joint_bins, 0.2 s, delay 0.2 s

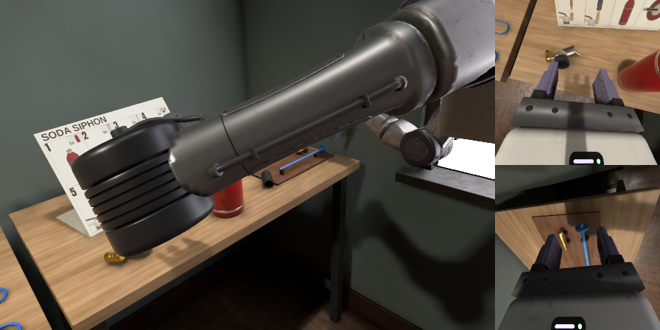R joints 23 3 12 92 -7 -95 82, 569 -360 97, 32 -17 -93, -94 9 -33, 60. L joints 59 61 -86 119 8 -65 -103, 542 310 195, 82 12 -57, 3 -99 -16, 59. Torso joints 382. Base. Camera -56 693 518, 64 -65 -40, -73 -67 -8

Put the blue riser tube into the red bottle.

128 128 129 114 127 143 129 128 128 128 128 128 128 128 128 160 128 128 128 128
